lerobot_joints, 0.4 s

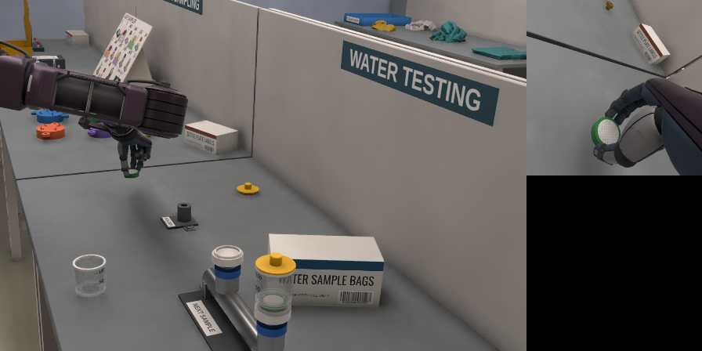R joints 77 35 -101 120 38 -61 66, 443 1 65, 0 0 -100, 83 55 0, 31, tips 13 17 104, 20 60 105, 5 60 105, -8 33 49, -18 33 45. Torso joints 731. Base. Camera -270 -1314 607, 61 71 -35, 77 -64 5
{"j1.pos": 77.4, "j2.pos": 35.0, "j3.pos": -100.9, "j4.pos": 120.2, "j5.pos": 37.6, "j6.pos": -61.1, "j7.pos": 66.1, "grip.pos": 38, "thumb_x.pos": 12.6, "thumb_y.pos": 16.5, "thumb_z.pos": 104.4, "index_x.pos": 19.8, "index_y.pos": 59.6, "index_z.pos": 105.3, "middle_x.pos": 5.4, "middle_y.pos": 60.4, "middle_z.pos": 104.7, "ring_x.pos": -8.1, "ring_y.pos": 33.2, "ring_z.pos": 49.5, "little_x.pos": -17.9, "little_y.pos": 33.4, "little_z.pos": 44.6, "t1.pos": 730.7, "forward.pos": 0.0, "left.pos": 0.0, "turn_left.pos": 0.0}

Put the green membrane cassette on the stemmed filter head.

{"j1.pos": 80.0, "j2.pos": 53.6, "j3.pos": -98.5, "j4.pos": 127.3, "j5.pos": 40.4, "j6.pos": -64.5, "j7.pos": 69.8, "grip.pos": 20, "thumb_x.pos": 12.7, "thumb_y.pos": 25.4, "thumb_z.pos": 102.4, "index_x.pos": 19.7, "index_y.pos": 54.3, "index_z.pos": 104.5, "middle_x.pos": 5.4, "middle_y.pos": 57.4, "middle_z.pos": 104.1, "ring_x.pos": -8.1, "ring_y.pos": 34.2, "ring_z.pos": 47.9, "little_x.pos": -17.8, "little_y.pos": 34.2, "little_z.pos": 43.7, "t1.pos": 730.5, "forward.pos": 0.0, "left.pos": 0.0, "turn_left.pos": 0.0}
